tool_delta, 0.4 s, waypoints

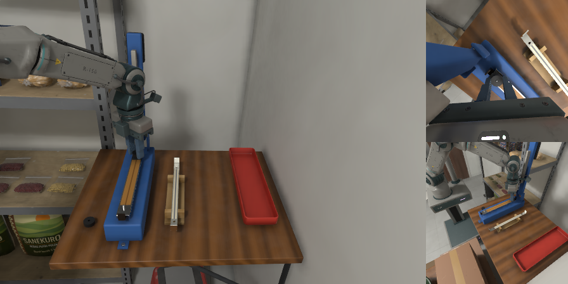R -191 485 706, 2 100 4, 82 1 -57, 25. Base. Camera 575, 4 53 85, 100 -7 0

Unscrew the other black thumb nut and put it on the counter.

R502502499504500400494 B500500500
